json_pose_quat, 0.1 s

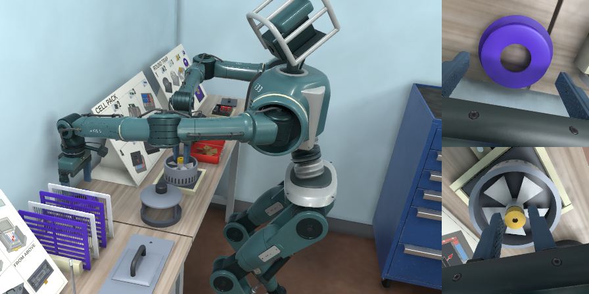R 353 97 92, 0 1 -100, -93 38 1, 32. L 610 330 65, -1 0 -100, 0 100 0, 110. Base. Camera 13 1313 807, 15 -87 -47, -98 -20 7
{"right": {"position": [0.353, 0.097, 0.092], "rotation": [0.000, 0.558, -0.830, -0.003], "gripper": 0.032}, "left": {"position": [0.610, 0.330, 0.065], "rotation": [0.003, -0.002, -1.000, -0.001], "gripper": 0.110}, "base": [0.000, 0.000, 0.000]}

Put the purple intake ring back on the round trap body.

{"right": {"position": [0.353, 0.097, 0.091], "rotation": [0.001, 0.734, -0.679, -0.003]}, "left": {"rotation": [0.003, -0.002, -1.000, -0.002]}}
